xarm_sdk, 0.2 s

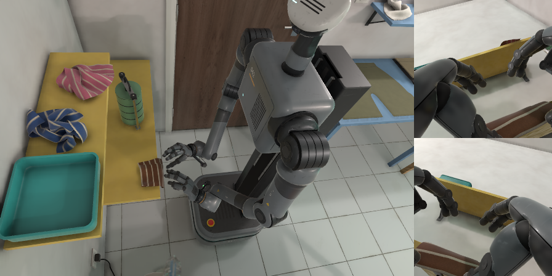R 392 -43 14, 88 46 -9, 10 0 100, 78, tips 17 -1 123, 28 94 124, 6 94 125, -13 40 67. L 393 41 14, 89 -44 -9, -11 0 -99, 78, tips 17 1 124, 28 -94 125, 6 -94 125, -13 -40 67. Base. Camera 456 503 1026, -21 -53 -82, -97 18 14
right.set_servo_cartesian([392.1, -43.3, 14.3, 95.0, -2.6, 117.2])
right.set_gripper_position(689)
right.move_thumb(16.5, -0.7, 123.4)
right.move_index(27.9, 93.6, 124.4)
right.move_middle(5.6, 93.8, 124.6)
right.move_ring(-13.1, 40.2, 66.6)
left.set_servo_cartesian([392.7, 41.1, 13.8, -95.4, -2.9, -116.1])
left.set_gripper_position(693)
left.move_thumb(16.5, 0.9, 123.5)
left.move_index(27.9, -93.7, 124.7)
left.move_middle(5.6, -94.0, 124.7)
left.move_ring(-13.1, -40.1, 66.6)
base.move(0.0, 0.0, 0.0)

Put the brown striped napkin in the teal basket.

right.set_servo_cartesian([392.4, -43.4, 14.4, 95.1, -2.5, 117.2])
right.move_thumb(16.7, -0.3, 123.4)
right.move_index(27.7, 93.7, 124.4)
right.move_middle(5.6, 94.0, 124.6)
right.move_ring(-13.3, 40.2, 66.7)
left.set_servo_cartesian([392.4, 41.1, 13.7, -95.3, -2.9, -116.1])
left.set_gripper_position(692)
left.move_thumb(16.6, 0.8, 123.5)
left.move_index(27.8, -93.9, 124.6)
left.move_middle(5.6, -93.7, 124.5)
left.move_ring(-13.3, -40.0, 66.3)
